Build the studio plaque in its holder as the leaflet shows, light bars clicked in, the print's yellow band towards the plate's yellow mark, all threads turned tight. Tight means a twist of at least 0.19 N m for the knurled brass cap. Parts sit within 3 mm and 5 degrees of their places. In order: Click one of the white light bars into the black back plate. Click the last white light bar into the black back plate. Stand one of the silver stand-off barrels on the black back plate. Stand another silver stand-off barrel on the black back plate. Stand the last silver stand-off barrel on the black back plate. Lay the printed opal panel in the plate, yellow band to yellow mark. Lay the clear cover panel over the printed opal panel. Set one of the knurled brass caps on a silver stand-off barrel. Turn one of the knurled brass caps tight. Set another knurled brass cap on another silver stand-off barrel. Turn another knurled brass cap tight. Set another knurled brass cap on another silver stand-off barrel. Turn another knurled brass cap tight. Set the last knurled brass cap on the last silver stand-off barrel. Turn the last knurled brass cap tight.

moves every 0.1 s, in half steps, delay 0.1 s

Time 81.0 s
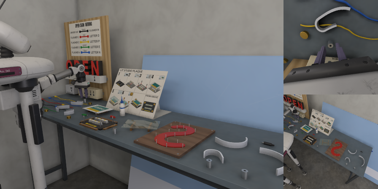C512 R388596670505599512406501533033e326563598

R504538508499500502500
R501534503
R500520500
hold
R500500500
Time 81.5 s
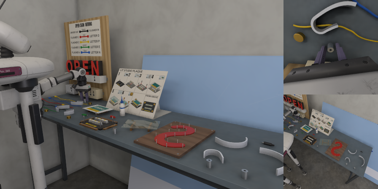C512 R389603672505599512406500533033e326566599

R500500500500500500467
hold
R500500500
hold
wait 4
R499484497
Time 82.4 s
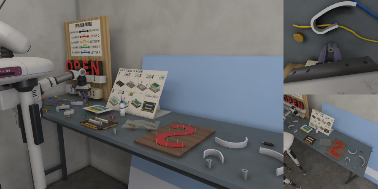C512 R389603672504599512406500533018e326566599

R497466495503496499500
R489452484512486495500
R480452472518478495500
R467466453504476499500
R464482444485482501500
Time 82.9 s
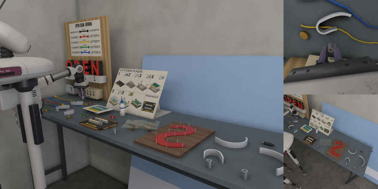C512 R387595669505598520403500525018e320562596

R466496449478488503500
R473498462482494503500
R482480477
R480458489496496501500
R454450487498482499500
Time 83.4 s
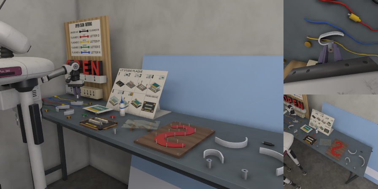C512 R379591658502600509401501515018e314560592

R419460478498468499500
R390478470498458499500
R379492465497456501500
R381500465496456501500
R390500469496460501500
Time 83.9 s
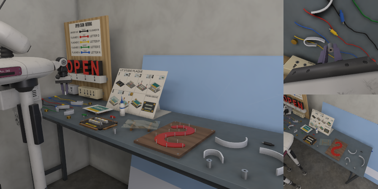C512 R355584652499600508401501485018e302556582

R415500477498468499500
R440500483498478499500
R469500492498488499500
hold
hold
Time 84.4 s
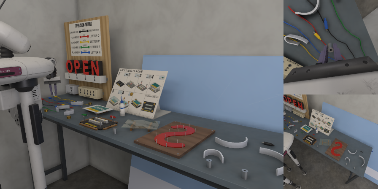C512 R339584647499600506407501464018e291556572

hold
hold
hold
R502500501
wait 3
B499498499
B498495497
B495490494
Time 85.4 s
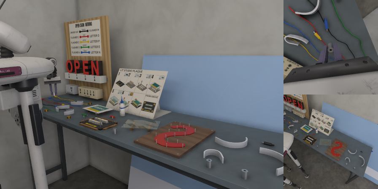C512 R339584647499600506407501464018e292556572

B492485490
B489480487
B487475484
B485471482
B483467479
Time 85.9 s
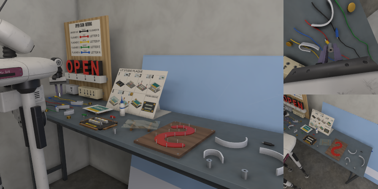C512 R354584639499600506405501468018e302556567

B480464477
B478460475
B477458473
B477456472
B476455471
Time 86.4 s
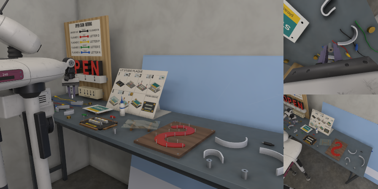C512 R384584619499600506403501477018e324556553

B475455471
B475455470
B476455471
B477456472
B477458473
